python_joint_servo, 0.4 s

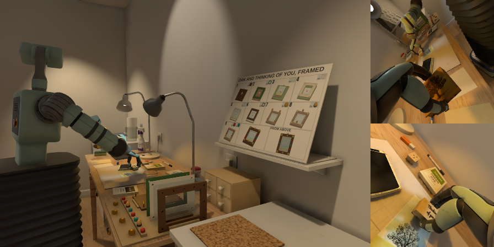R joints 51 22 -61 88 43 -97 107, 515 -33 44, 0 0 -100, 99 -12 0, 29, tips 13 18 104, 17 59 106, 4 59 105. L joints 35 68 -29 83 136 -92 -49, 460 360 139, 0 -1 -100, -8 100 -1, 57, tips 13 -6 104, 17 -75 106, 4 -75 106. Torso joints 269. Base. Camera -199 -1316 445, 66 74 -9, 74 -67 -1
right.servo_j([0.899, 0.379, -1.062, 1.534, 0.756, -1.694, 1.859])
right.gripper.move(0.029)
right.move_thumb(0.013, 0.018, 0.104)
right.move_index(0.017, 0.059, 0.106)
right.move_middle(0.004, 0.059, 0.105)
left.servo_j([0.602, 1.184, -0.502, 1.451, 2.372, -1.608, -0.858])
left.gripper.move(0.057)
left.move_thumb(0.013, -0.006, 0.104)
left.move_index(0.017, -0.075, 0.106)
left.move_middle(0.004, -0.075, 0.106)
torso.move(0.269)
base.move(0.000, 0.000, 0.000)

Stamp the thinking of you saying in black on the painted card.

right.servo_j([0.882, 0.360, -1.091, 1.467, 0.701, -1.616, 1.840])
right.gripper.move(0.014)
right.move_thumb(0.015, 0.040, 0.098)
right.move_index(0.017, 0.044, 0.102)
right.move_middle(0.004, 0.053, 0.103)
left.servo_j([0.604, 1.183, -0.503, 1.449, 2.373, -1.609, -0.858])
left.gripper.move(0.042)
left.move_thumb(0.015, -0.028, 0.101)
left.move_index(0.018, -0.062, 0.105)
left.move_middle(0.004, -0.066, 0.105)
